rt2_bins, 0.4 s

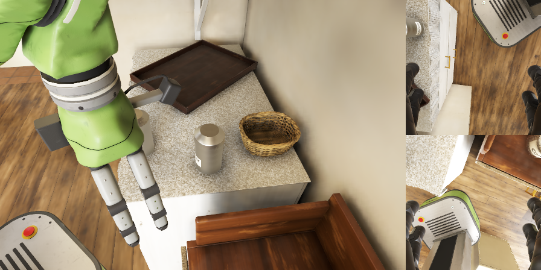R 296 -350 791, 1 0 -100, -36 -93 -1, 126, tips 18 -74 147, 18 74 147, -18 74 147, -18 -74 147. L 318 18 897, 0 -4 -100, -78 63 -3, 126, tips 18 74 147, 18 -74 147, -18 -74 147, -18 74 147. Camera 206 -550 1076, 56 43 -71, 61 -80 0

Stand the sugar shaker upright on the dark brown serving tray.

0 128 128 98 128 128 128 0 128 128 128 128 128 128 128 128 128 128 128 128 128 128 98 128 128 128 0 128 128 128 128 128 128 128 128 128 128 128 128
